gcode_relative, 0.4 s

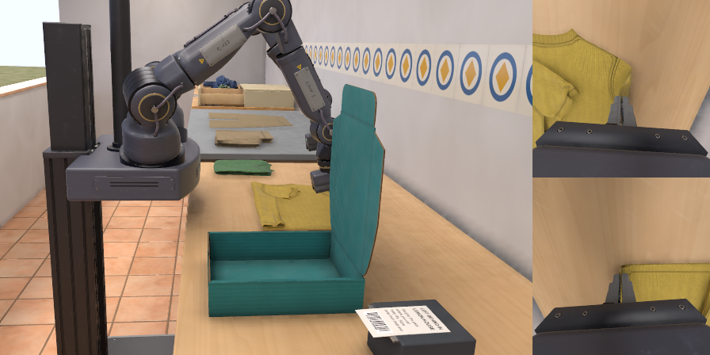R 539 -193 39, 22 0 -97, -97 1 -22, 3. L 578 119 78, 16 -1 -99, 99 -1 16, 2. Base. Camera 178 -1449 458, 13 96 -25, 99 -12 3

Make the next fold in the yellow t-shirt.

T1 G91 G1 X-15.4 Y0.5 Z5.8 A-0.2 B-4.9 C0.0 S0.0
T2 G91 G1 X-39.0 Y0.4 Z16.0 A0.0 B-4.0 C0.0 S0.0
